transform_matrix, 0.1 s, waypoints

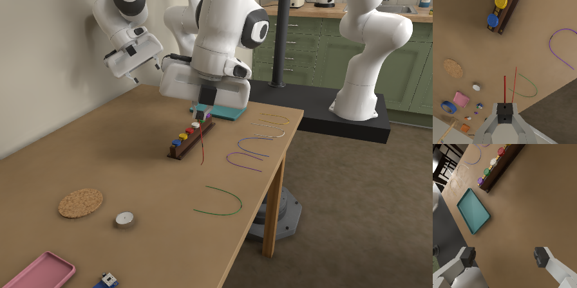R 421 -367 953, 13 62 -77, 62 -66 -42, 80. L 720 -21 984, 16 -21 -96, -46 85 -26, 0. Camera 1285 251 1292, -78 -32 -53, -37 93 -2
right matrix: 0.770 0.624 0.129 0.421 0.427 -0.655 0.623 -0.367 0.473 -0.425 -0.772 0.953; gripper: 0.080
left matrix: -0.872 -0.461 0.161 0.720 -0.487 0.848 -0.208 -0.021 -0.041 -0.260 -0.965 0.984; gripper: 0.000

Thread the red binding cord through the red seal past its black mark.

right matrix: 0.770 0.624 0.128 0.422 0.427 -0.655 0.623 -0.366 0.473 -0.425 -0.772 0.954
left matrix: -0.515 -0.850 0.107 0.717 -0.838 0.473 -0.273 -0.030 0.181 -0.231 -0.956 0.985; gripper: 0.002
